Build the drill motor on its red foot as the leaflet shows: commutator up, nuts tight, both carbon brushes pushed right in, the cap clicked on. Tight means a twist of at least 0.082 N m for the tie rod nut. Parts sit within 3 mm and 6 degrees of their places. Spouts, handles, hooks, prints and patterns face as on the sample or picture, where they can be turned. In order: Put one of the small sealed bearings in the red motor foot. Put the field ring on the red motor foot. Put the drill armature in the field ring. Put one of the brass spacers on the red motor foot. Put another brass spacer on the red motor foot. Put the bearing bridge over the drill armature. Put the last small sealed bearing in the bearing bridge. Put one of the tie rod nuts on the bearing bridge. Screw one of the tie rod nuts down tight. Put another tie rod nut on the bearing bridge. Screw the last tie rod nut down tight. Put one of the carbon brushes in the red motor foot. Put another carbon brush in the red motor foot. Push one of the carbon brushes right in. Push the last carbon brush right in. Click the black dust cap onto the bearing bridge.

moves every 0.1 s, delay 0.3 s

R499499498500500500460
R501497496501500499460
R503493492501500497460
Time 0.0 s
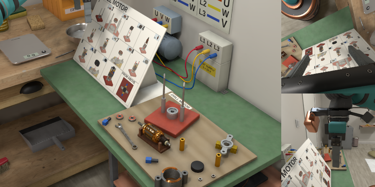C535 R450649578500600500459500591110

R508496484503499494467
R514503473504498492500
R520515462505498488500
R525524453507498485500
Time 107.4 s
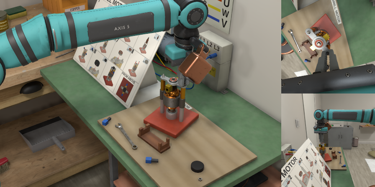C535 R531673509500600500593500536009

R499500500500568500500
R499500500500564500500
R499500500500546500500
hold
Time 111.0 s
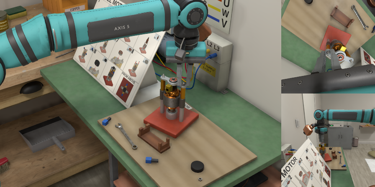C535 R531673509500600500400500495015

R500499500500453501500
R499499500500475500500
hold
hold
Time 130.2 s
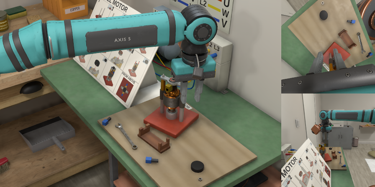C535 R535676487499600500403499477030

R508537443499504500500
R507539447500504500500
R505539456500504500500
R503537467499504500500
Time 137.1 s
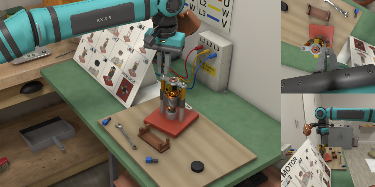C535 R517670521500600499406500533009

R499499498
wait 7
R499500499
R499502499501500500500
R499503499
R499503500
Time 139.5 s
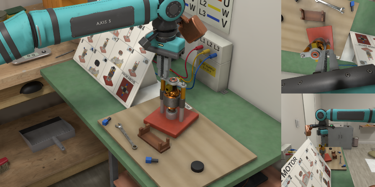C535 R517673520500600500420500560009

R500500499499571500500
R500500499499571500500
R500500499500572500500
R500500499500572500500
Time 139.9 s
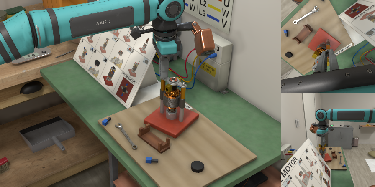C535 R517673520500600501489499599009

R500500499500572500500
R499500499500571500500
R499500499500571500500
R499500499500571501500
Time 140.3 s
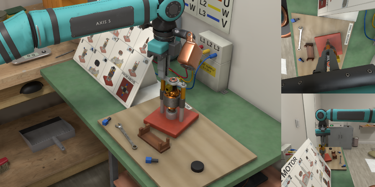C535 R517673521500600501566500575009

R499500499500571501500
R499500499500572501500
R499500499500572501500
R499500499500568500500
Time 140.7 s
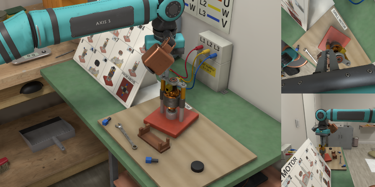C535 R517673521500600500600500503009

R499500499500548500500
R499500499500526500500
hold
hold
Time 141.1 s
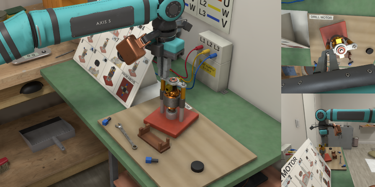C535 R517673521500600500571500430009

hold
hold
R499499499500500500510
R499499499500500500506
hold
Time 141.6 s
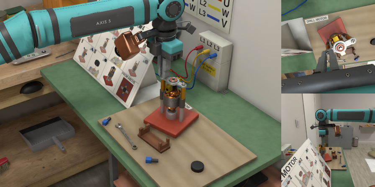C535 R517673521500600500560500420009

hold
R499498500500488500500
R499499500500467500500
R499499500500448500500
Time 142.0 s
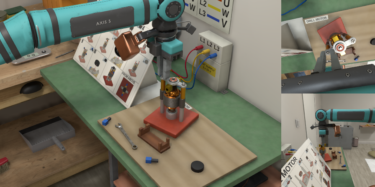C535 R517673520500600500560500420015

R499499499500437500500
R499499499500434500500
R499499499500433500500
R499499500500432500500
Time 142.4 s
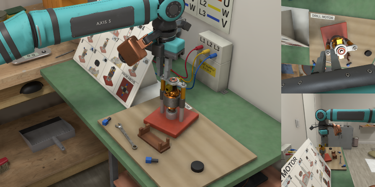C535 R517673521500600500586500449015

R499498500500432500500
R499498500500432499500
R499499500500433499500
R499499499500433499500
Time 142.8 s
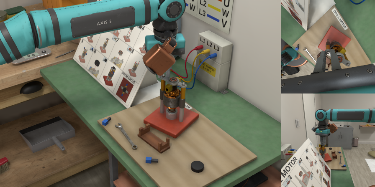C535 R517673520499600500597500524015

R499499499500433500500
R499499499500433500500
R499499500500433500500
R499499500501433500500
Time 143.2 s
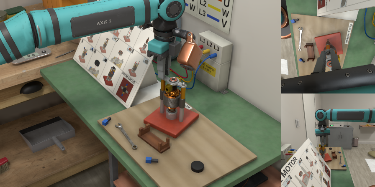C535 R517673520500600500551500586015

R499499500501432500500
R499499499501444500500
R499499499500465499500
hold
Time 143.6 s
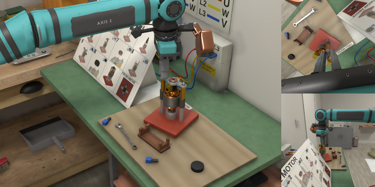C535 R517673521499600500476500597015

hold
hold
hold
R499499500501500500485
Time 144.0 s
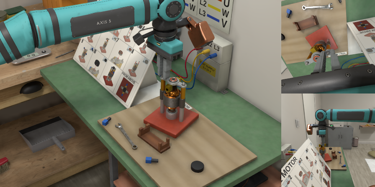C535 R517673520500600500440500580015

hold
hold
R499499499500500500500
hold
hold
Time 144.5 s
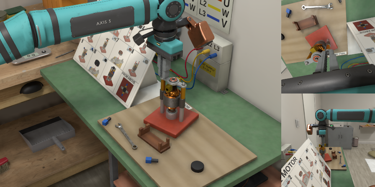C535 R517673521500600500439500580009

R499499499500522500500
R499499499500544500500
R499499499500561500500
R499499499500566500500
R499499499500567500500
R499499500500567500500
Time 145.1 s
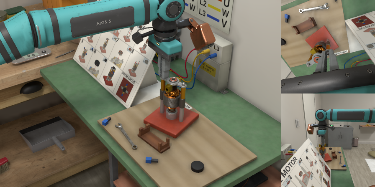C535 R517673521500600500456500590009

R499499500500567500500
R499499500500567501500
R499499500500567501500
R499499500500567501500
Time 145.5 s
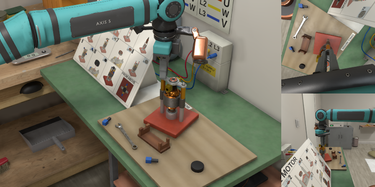C535 R517673520500600500532500595009

R499499500500568500500
R499499500500568500500
R499499500500568500500
R499499500500567500500
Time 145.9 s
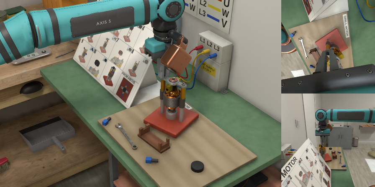C535 R517673520500600500589500545009

R499499500500567500500
R500499500500563500500
R500499500500546500500
hold
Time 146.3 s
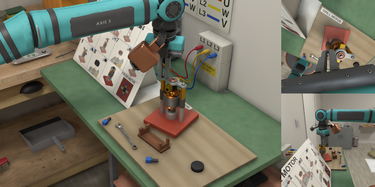C535 R517674520500600500595500468009

hold
hold
hold
R499499500500500500500
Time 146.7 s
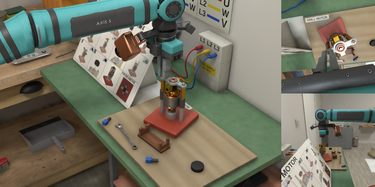C535 R517674520500600500562500421009

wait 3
R499499500500499500510
R499499500500499500506
R500498500500498500500
R500498499501482500500
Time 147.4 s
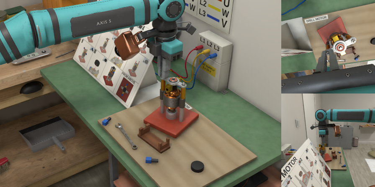C535 R517674520500600500560500420009

R500498499501461500500
R499499499501443500500
R499499499500435499500
R499499500500433499500
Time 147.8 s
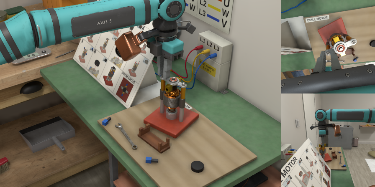C535 R517673521500600500568500427015

R499498500500433499500
R499498500500433500500
R499499499500433500500
R499499499500432500500
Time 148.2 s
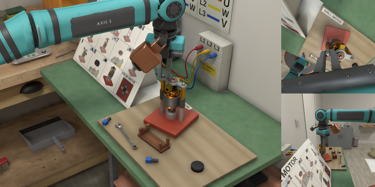C535 R517673520500600500600500491015

R499499499500432499500
R499499500500432499500
R498499500500433499500
R498499500500433500500
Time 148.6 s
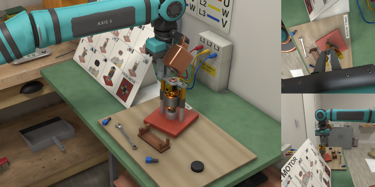C535 R517673520499600500577500564015

R499499499500433500500
R499499499501433500500
R499499499501434500500
R499499500501450500500
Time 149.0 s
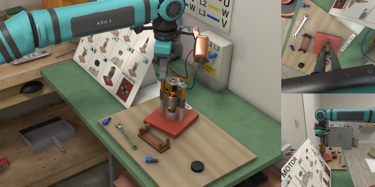C535 R517673521500600500509500600015

hold
R499499500500490500500
hold
R499499499
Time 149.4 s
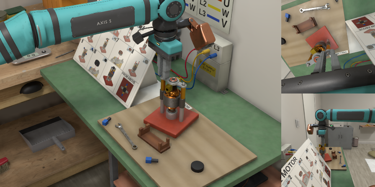C535 R517673520500600500443500582015

R499499499500500499485
hold
hold
R499499499500500500500
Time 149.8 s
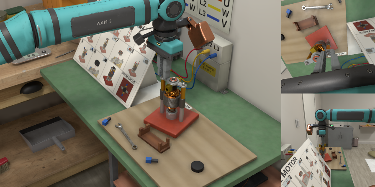C535 R517673521500600500440500580014

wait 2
R499499499500522500500
R499499499500544500500
R499499499500561500500
R499499499500566500500
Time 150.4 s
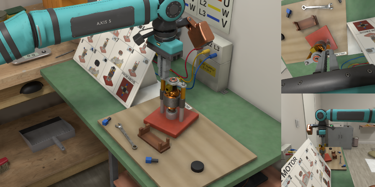C535 R517673521500600500439500580009

R499499499500567500500
R499499499500567500500
R499499500500567500500
R499499500500567500500
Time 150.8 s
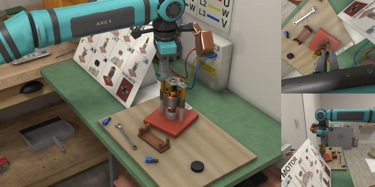C535 R517674520500600500493500600009

R499499500500567500500
R499499500500567500500
R499498500500568500500
R499498500500568500500
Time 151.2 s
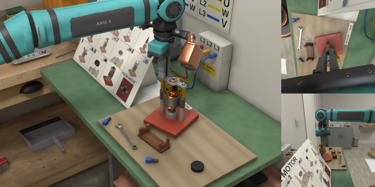C535 R517674520500600500565500576009

R499498500500568500500
R499498500500567500500
R500498500500567500500
R500498500500563500500
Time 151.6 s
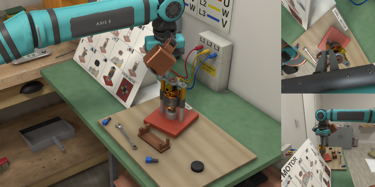C535 R517674520500600500600500507009

R500498500500546500500
hold
hold
hold
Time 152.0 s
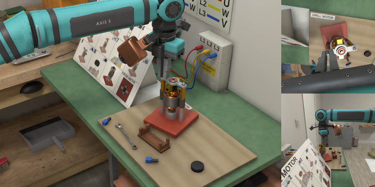C535 R517674520500600500576500435009

hold
R499499500500500500500
hold
hold
